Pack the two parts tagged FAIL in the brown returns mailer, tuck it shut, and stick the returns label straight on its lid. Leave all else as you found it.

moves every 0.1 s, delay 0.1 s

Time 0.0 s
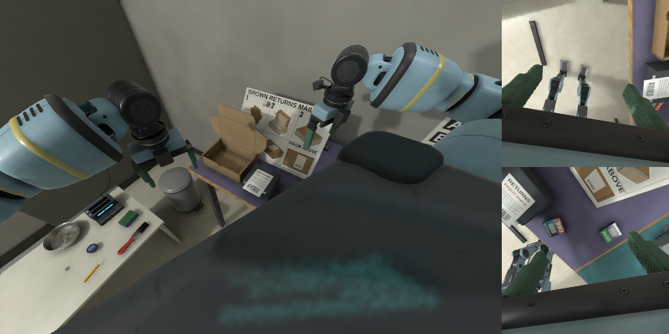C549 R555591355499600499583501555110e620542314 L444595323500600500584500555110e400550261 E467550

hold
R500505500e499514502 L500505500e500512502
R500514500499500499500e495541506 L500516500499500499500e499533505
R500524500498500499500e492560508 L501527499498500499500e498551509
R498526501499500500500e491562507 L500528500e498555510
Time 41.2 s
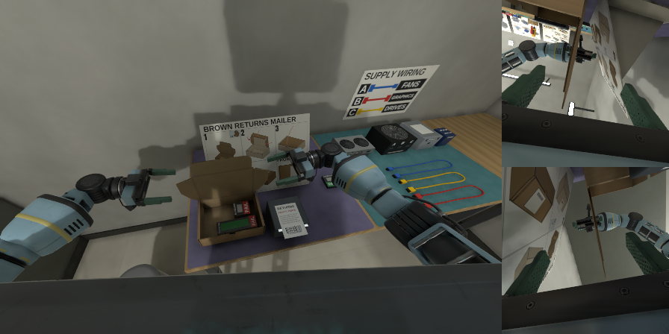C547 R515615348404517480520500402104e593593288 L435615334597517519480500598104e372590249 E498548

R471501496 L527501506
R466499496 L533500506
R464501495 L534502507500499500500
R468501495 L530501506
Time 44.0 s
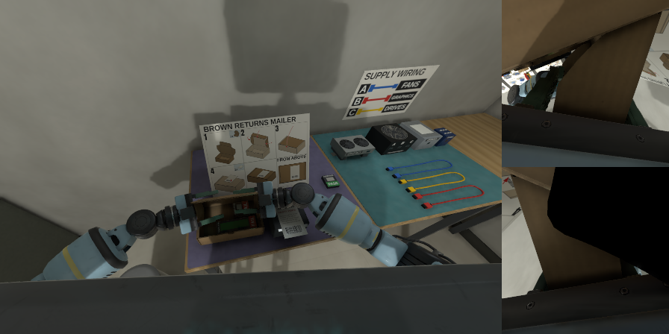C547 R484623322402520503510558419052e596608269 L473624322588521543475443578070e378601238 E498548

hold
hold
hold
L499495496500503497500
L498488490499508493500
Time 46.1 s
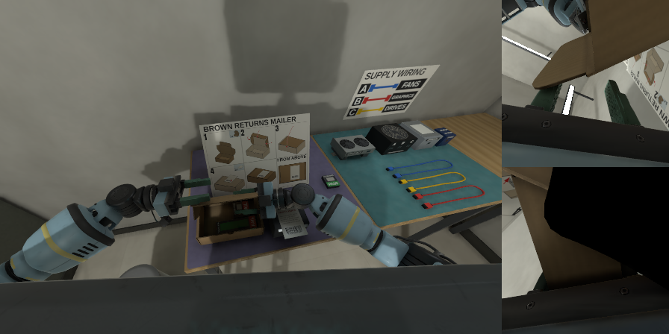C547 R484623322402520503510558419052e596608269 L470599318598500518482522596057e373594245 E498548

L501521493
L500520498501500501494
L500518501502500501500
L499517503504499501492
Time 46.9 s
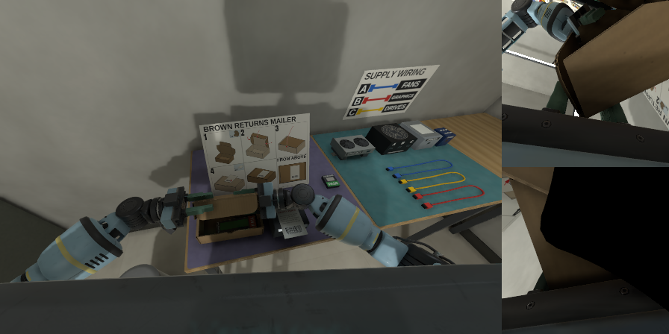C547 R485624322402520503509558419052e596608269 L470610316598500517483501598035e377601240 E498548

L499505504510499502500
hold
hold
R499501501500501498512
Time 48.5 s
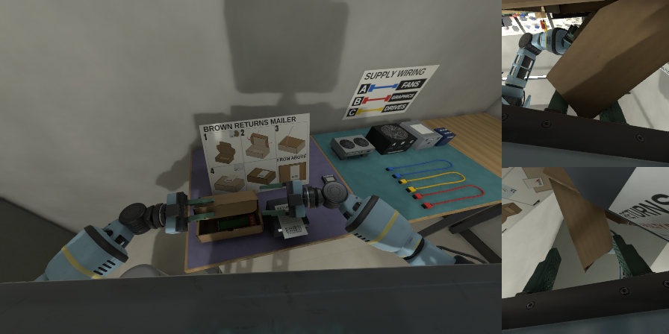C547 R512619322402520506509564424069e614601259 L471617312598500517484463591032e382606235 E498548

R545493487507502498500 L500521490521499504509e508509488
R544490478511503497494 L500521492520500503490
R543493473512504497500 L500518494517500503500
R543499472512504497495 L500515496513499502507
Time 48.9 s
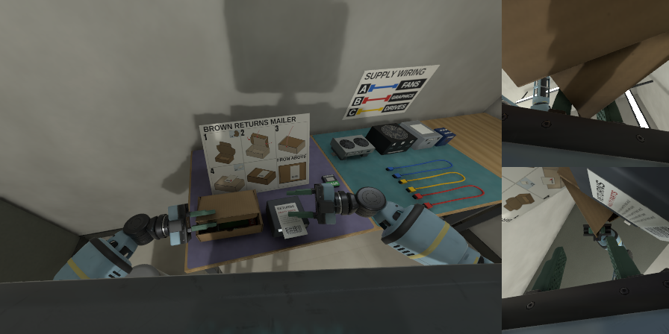C547 R529616315403523513508572432055e625595248 L472624308598500517486440579026e384609231 E498548

R542507473511504497500 L500510497507500501500
R537513474511504497500 L500506499500500500512
R525519477513505497500 L500503498490500498500
R513523479515505497500 L500502497482499497526
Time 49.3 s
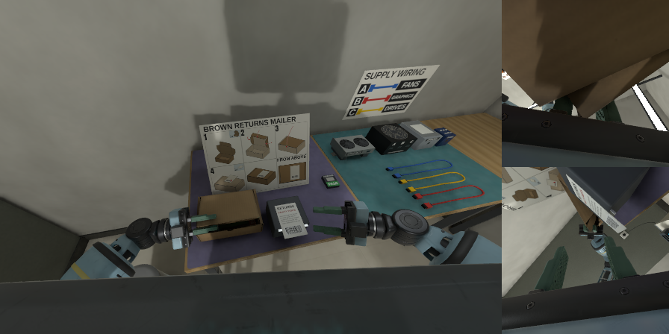C547 R546619303406525523508583444050e636584229 L472627307598501517487435575024e386611229 E498548

R505520484512505497500 L501503495477498499500
R501514490508503497500 L502505493475497502526
R500507496505502498500 L503506493471496505500
R500503499 L503508495468496507500
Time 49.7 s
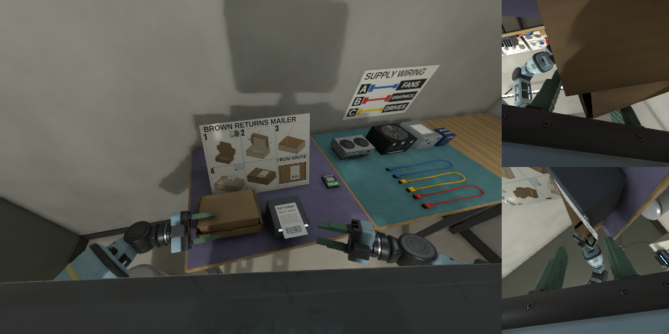C547 R549626297409524533509591459050e634586216 L473629304597510520483470594057e380605229 E498548

L502510497472498508500
L501510498478499508500e485480521
L500509499487500505500
L500508500495500502500
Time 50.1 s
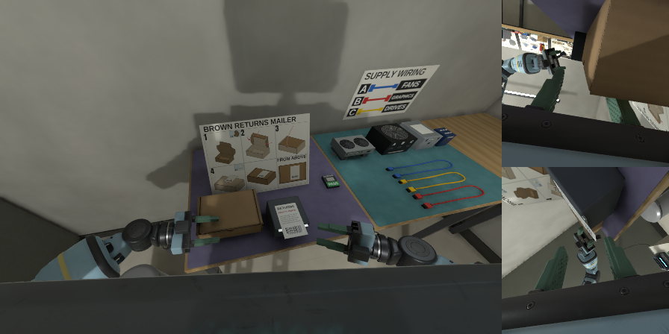C547 R549627297409524534509591459050e634587215 L473633303595525517482499598056e374598236 E498548

L500506500
hold
hold
R493502503500500500497 L499495501
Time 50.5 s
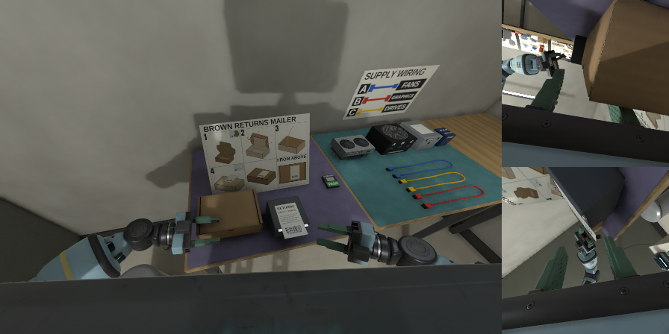C547 R549627297409524534509591459050e634587216 L473634303595525517482500598056e374598236 E498548

R486503505500500500495 L498488503499500503487
R481504506 L495482512499500509500
R480505507500501500500 L491483519497501514477
R483504506 L487487526497501518500
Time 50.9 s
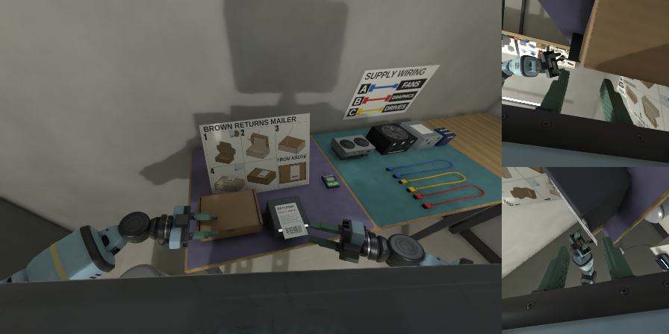C547 R541628300409524534508591459045e631591220 L471627308592536516483500598030e370590243 E498548

R488503505500500500460 L486491528496500520485
R493502502500500500460e499502507 L485492529496500521500
R498501501500500500468 L485493528496500520494
L487494523497499516500
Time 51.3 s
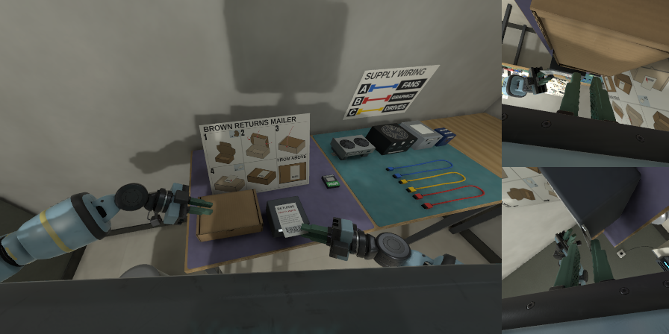C547 R538629301409524534508591459010e630593222 L465624318579560514483500599009e369582254 E498548

L491496516498499512500
L495498508
L499499503500500502500
hold
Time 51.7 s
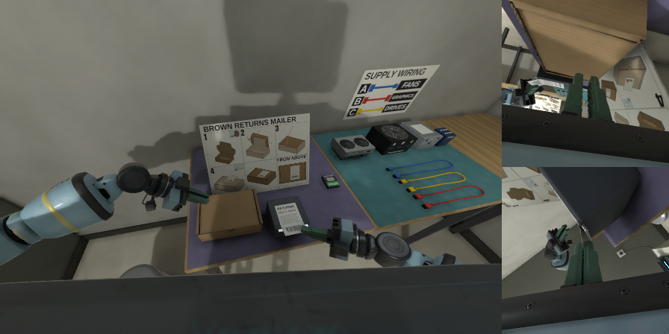C547 R538629301409524534508591459000e630593222 L462622324570571513482500598009e371578261 E498548

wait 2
L500500500
R500497499
R501490497
R501482494
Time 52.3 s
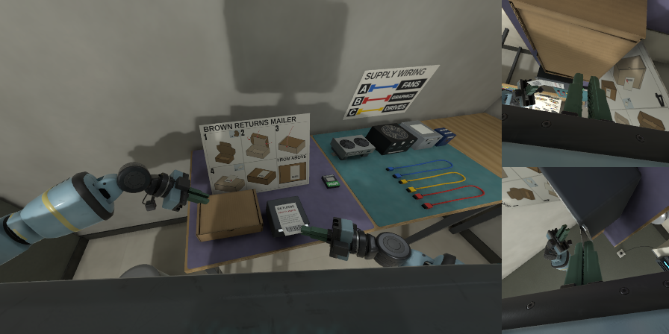C547 R538628301409524534508591459000e631592222 L462622324570571513482500598009e371578261 E498548

R500476493
R496472491
R492470489
R485473491
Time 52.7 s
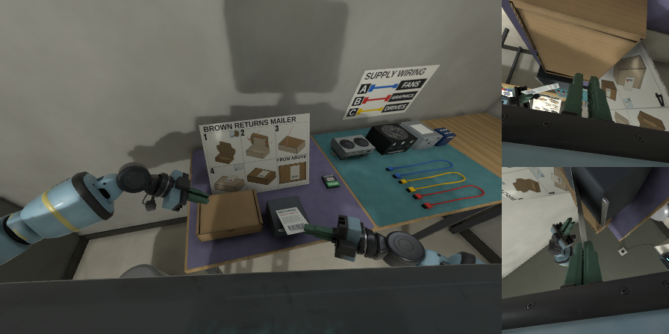C547 R537619298409524534508591459000e635585223 L462622324570571513482500598009e371578261 E498548

R478480497
R474489505500501500500
R475497510
R476500511e492509529
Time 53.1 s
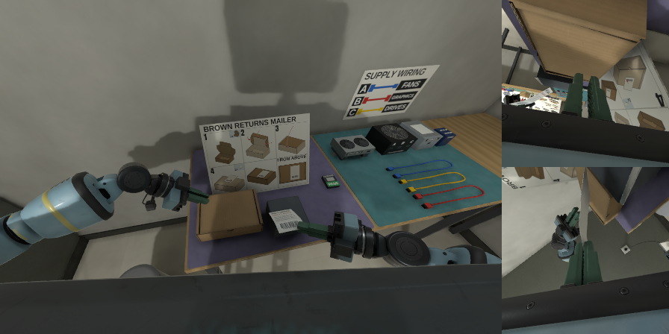C547 R527610297409524535508591459000e638579235 L462622324570571513482500598009e371578261 E498548

R475501511e487519522
R470502513e477535514
R466504517499501500500
R462504520
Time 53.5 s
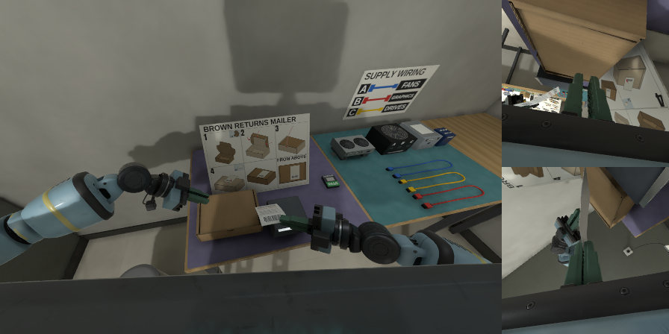C547 R517610301409523534508591459000e632588242 L462623324570571513482500598009e371579261 E498548

R458504521
R458503520500501499500
R462503518
R470503514500501500500
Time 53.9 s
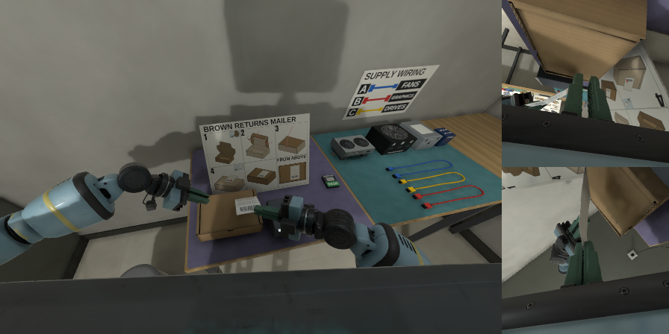C547 R499612310409524535507591458000e613608248 L462623325570571513482500598009e371579261 E498548

R479502510
R488501506
hold
hold
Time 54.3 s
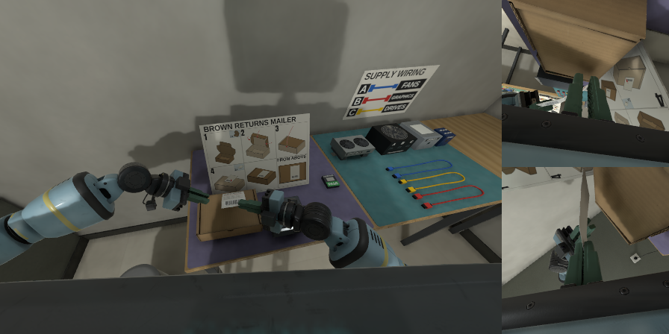C547 R489613315410524536507591458000e601614252 L462623325570571513482500598009e371579262 E498548

hold
hold
R497504500 L504501501
R494509500 L509502503
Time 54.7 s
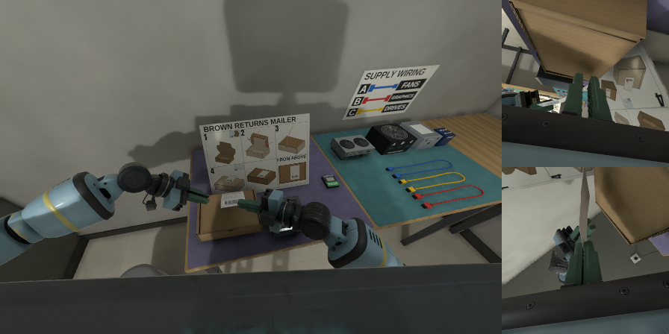C547 R489613315410524536507591458000e601614252 L462623325570571513482500598009e371579262 E498548

R496513499 L515503505
R499515499 L518503507
R501518499499500499500 L520503507
R501519498498500499500 L520504507
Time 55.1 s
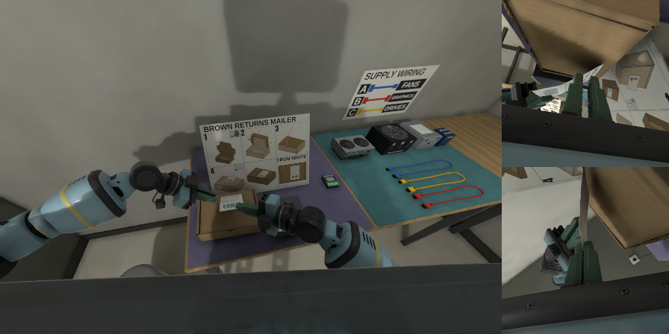C547 R488620315410524536507590458000e600615251 L470624327570571513482500598009e377582267 E498548

R501519497495500499500 L520505507
R501517496492500499500 L519506507
R501514496491500499500 L516507505
R500512497492500499500 L512508504
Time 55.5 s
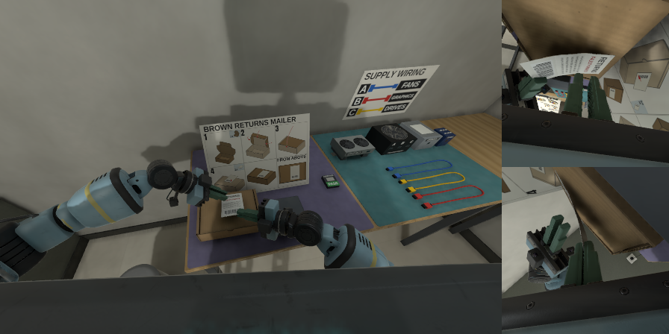C547 R488626314410529533509586450000e600615250 L478627330570571513482500598009e383585271 E498548

R500512496494500499500 L508510502
R501511495496501500500 L506510501
L506510501e504503503
L505510501
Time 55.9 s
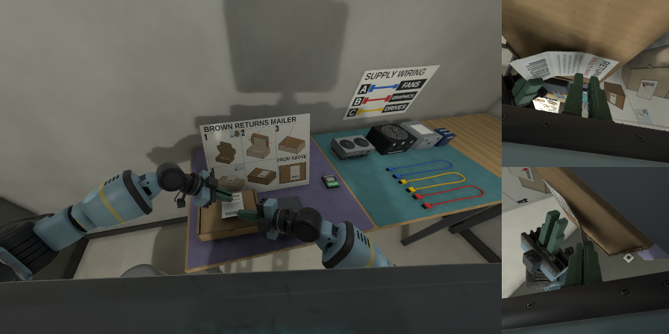C547 R488628314411535531513582444000e599615251 L481631331570571513482500598009e386587273 E498548

L504509501
L504508500
hold
L502506499
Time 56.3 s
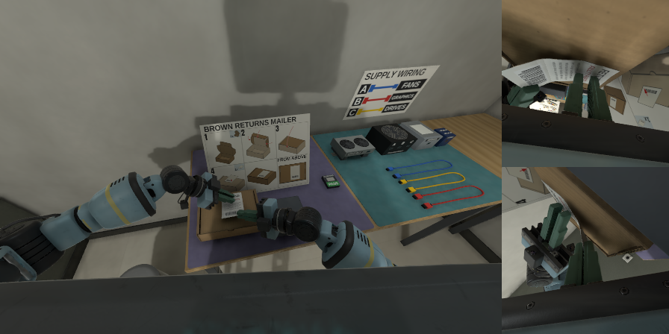C547 R488628314411535531513582445000e599615252 L482633331570570513482499598009e387588273 E498548

hold
hold
R500500500500501502514 L502505499
R499494503500500501517 L502504500
R499492504501500502500
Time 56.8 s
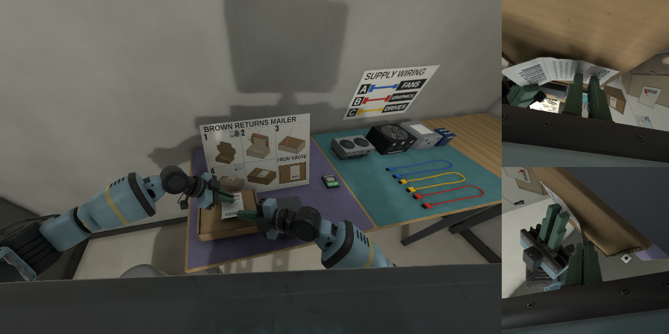C547 R487627314412536530514582444014e598615253 L482633331570570513482499598009e387588273 E498548

R499495503
R499499501
R500499500
R503497498e505497500
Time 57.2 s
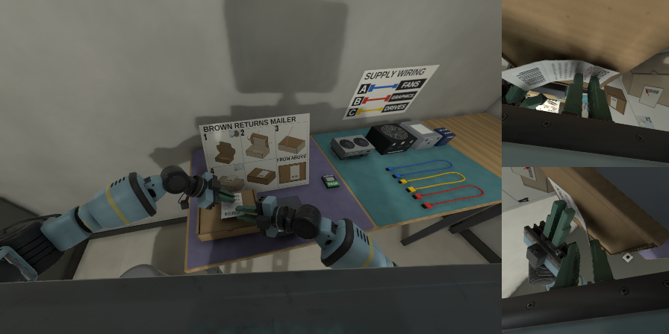C547 R487626315411535530513582445017e598615253 L482633331570570513482499598009e387588273 E498548

R507494496
R513491494
R519489492500498500533
R523486492502493501500e535473510
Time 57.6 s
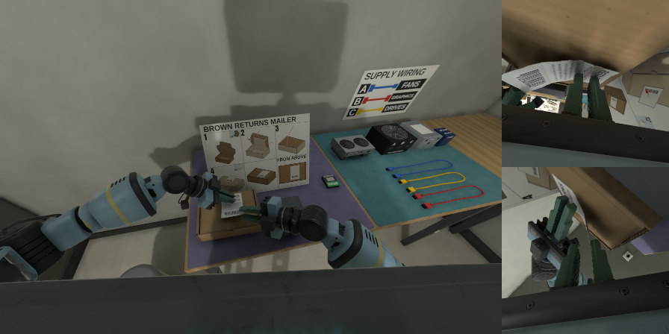C547 R493623312411535529514582445025e605612252 L482633332570570513482499598009e387588273 E498548

R526485494504488503500e537467513
R528486496505485503530e527477503 L500502499
R528486495506483504500e514491494 L500496498
R527487494506481505500e507497492 L500491497
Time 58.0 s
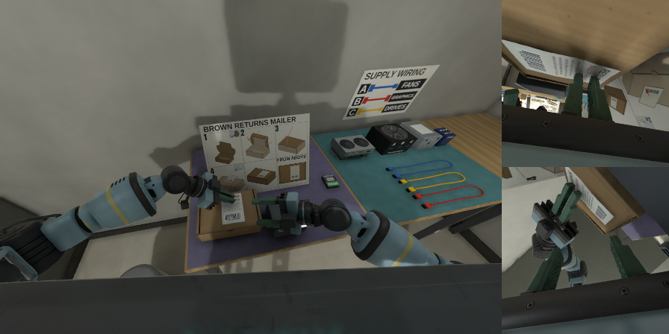C547 R503617310406530516520586453070e615603254 L482633331570570513482500598009e387588273 E498548

R522488495506483505500 L502489489
R516491496504487504500 L503495480
R508496497502493502500 L502507481
L501514490
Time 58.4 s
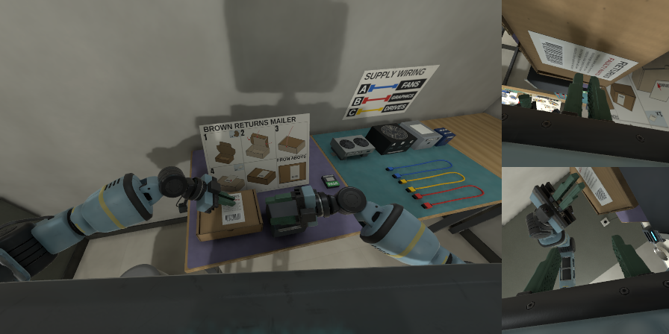C547 R512613308403524497523590464070e617602252 L483631326570571513482500598009e385587272 E498548

L501513497
R500501500
L501498499
L501490497
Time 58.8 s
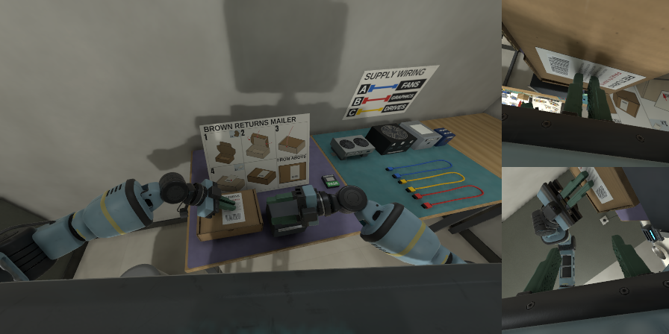C547 R512613308403524497523591465070e617602253 L483634324570570513482500598009e385589270 E498548

L503486486
L504491474
L504504476e494501493
L503513487
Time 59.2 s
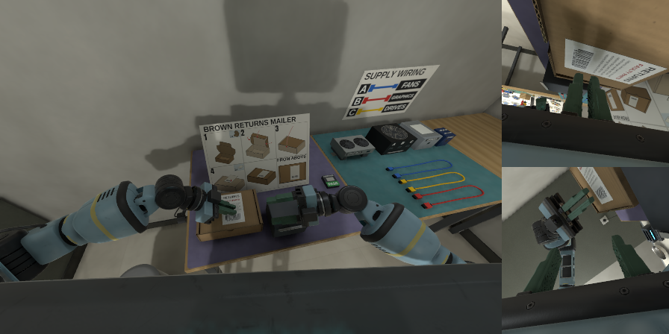C547 R512613308403524497523591465070e617602253 L485630317570571513482500598009e382588268 E498548

L501514496
L500509499
L500504500
hold
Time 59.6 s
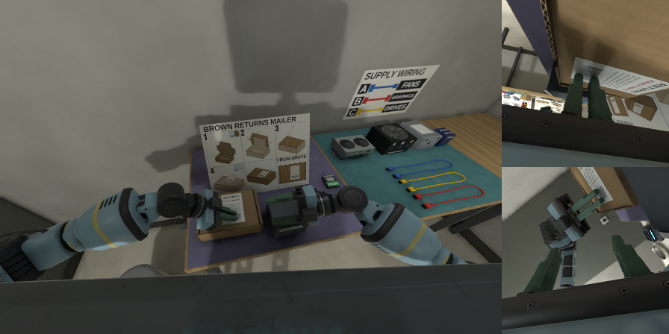C547 R512613308403524497523591465070e617602253 L485634315570570513482500598009e382589267 E498548

L499496500
L498487499499500501514
L491475499
L481468497500500500527
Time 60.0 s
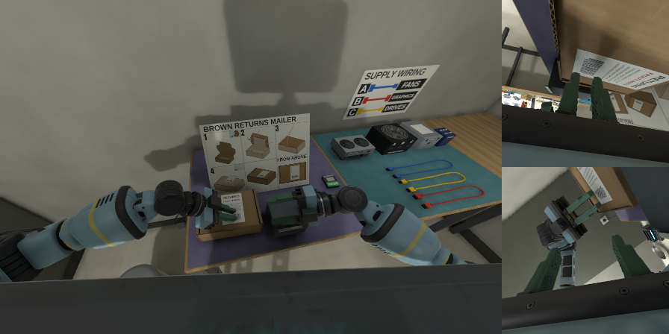C547 R512613308403524497523591465070e617602252 L484628314569571513482500598023e380587267 E498548

L471468495
L464471493500501500526
L462475493
L465477494500500500512
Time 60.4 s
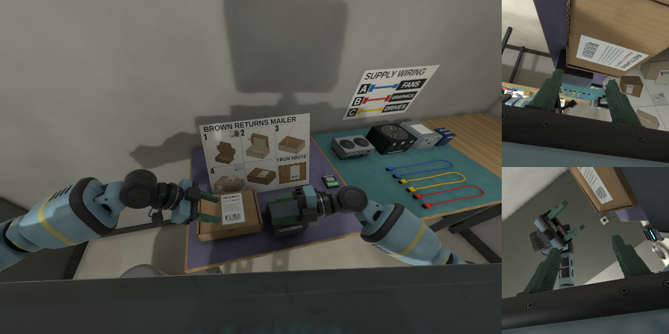C547 R512613308403524497523591465070e617602252 L471617312569571513482500598063e372579262 E498548

L473483495e482478483
L482488497
L491494499
hold
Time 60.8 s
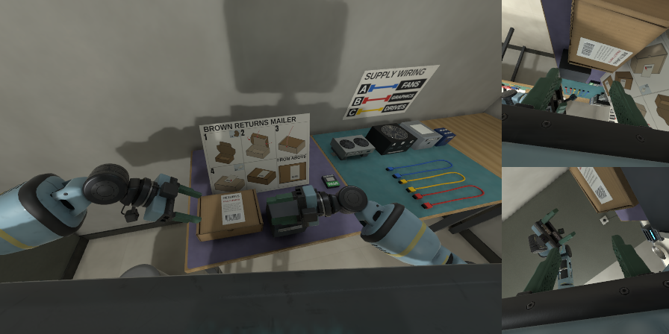C547 R512613308403524497523591465070e617602252 L461609310569571513482500598070e364570254 E498548

hold
hold
hold
hold
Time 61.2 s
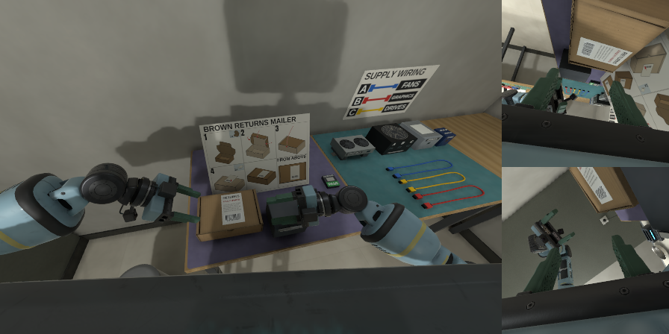C547 R512613308403524497523591465070e617602252 L461609310569571513482500598070e364570254 E498548

hold
hold
hold
hold
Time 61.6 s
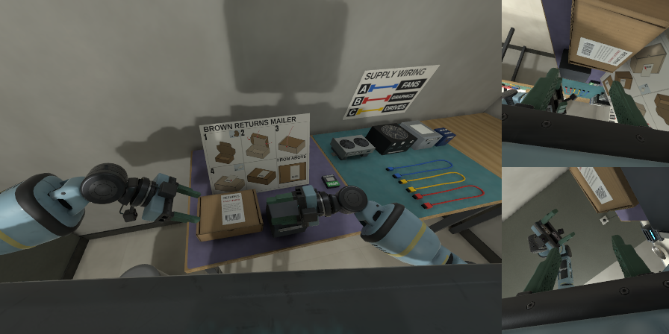C547 R512613308403524497523591465070e617602252 L461610310569571513482500598070e364570254 E498548

done
